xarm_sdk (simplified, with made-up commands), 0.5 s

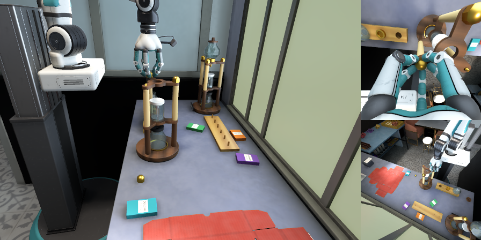R 381 -130 333, 0 -1 -100, -81 -59 1, 26, tips 0 -22 146, 20 -10 147, 16 14 147, -8 18 145, -19 -3 146. Base. Camera 326 -981 531, 20 88 -43, 98 -20 4
arm.set_servo_cartesian([380.6, -130.1, 333.5, 179.6, -0.2, -53.7])
arm.set_gripper_position(140)
arm.move_thumb(0.0, -21.7, 146.0)
arm.move_index(20.0, -9.9, 147.2)
arm.move_middle(16.4, 14.2, 146.5)
arm.move_ring(-8.0, 18.0, 145.4)
arm.move_little(-19.5, -3.1, 146.1)
base.move(0.0, 0.0, 0.0)

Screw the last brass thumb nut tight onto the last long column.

arm.set_servo_cartesian([380.6, -130.3, 333.4, 179.5, -0.2, -53.7])
arm.set_gripper_position(198)
arm.move_thumb(0.0, -26.0, 146.2)
arm.move_index(25.2, -8.9, 146.5)
arm.move_middle(16.2, 21.3, 146.3)
arm.move_ring(-15.3, 22.2, 146.1)
arm.move_little(-25.1, -8.3, 146.0)
base.move(0.0, 0.1, 0.0)
